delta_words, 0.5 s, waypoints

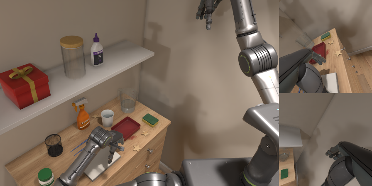R 317 315 984, 0 100 0, -8 0 100, 114, tips 18 -13 147, 25 124 148, 5 125 149, -15 125 145, -33 123 122. L -54 942 726, 0 100 0, -35 0 -94, 114, tips 18 12 147, 28 -122 149, 8 -124 149, -12 -48 79, -26 -46 71. Camera 1885, 5 60 80, 100 -8 0

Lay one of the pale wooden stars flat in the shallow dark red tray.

R right 0 tipaway 0 L right 35 down 5 away 49 tipaway 2 ccw 1 close 33t500482501i500521501m500519500r500500501l501500501
